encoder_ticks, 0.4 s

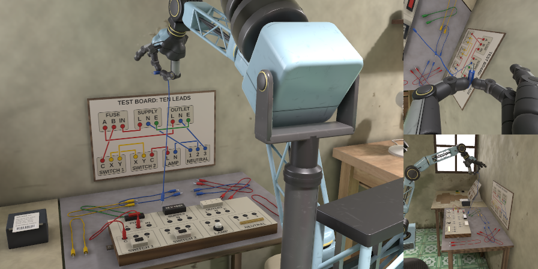R joints 3 13 6 56 -2 71 -13, 803 25 1350, 64 3 -77, 73 27 62, 4, tips 0 -16 157, 30 94 177, 0 12 160, -30 95 176. Torso joints 239. Camera -469 645 1519, 82 -51 -27, -53 -85 0
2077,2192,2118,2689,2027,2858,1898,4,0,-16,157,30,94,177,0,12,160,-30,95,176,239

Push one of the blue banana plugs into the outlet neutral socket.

2095,2196,2112,2699,2018,2817,1849,0,0,-11,155,30,94,177,0,5,156,-30,95,176,239
